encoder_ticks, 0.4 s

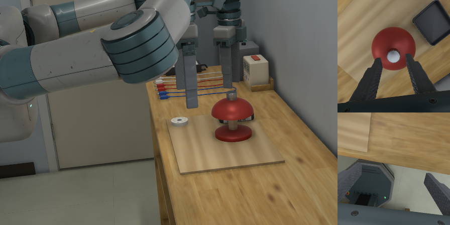R joints 108 45 -85 118 -71 100 -105, 499 -211 1021, 0 0 -100, 0 -100 0, 128. L joints 95 22 -86 82 94 -97 -156, 678 99 936, 0 0 -100, 58 82 0, 48. Torso joints 599. Camera 320 -1409 1423, 10 93 -35, 99 -14 -8
3271,2564,1085,3392,1244,3181,853,128,3131,2301,1074,2977,3114,944,278,48,599

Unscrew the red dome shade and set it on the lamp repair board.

3271,2564,1084,3392,1244,3181,853,128,3098,2311,1068,2994,3090,972,258,42,599
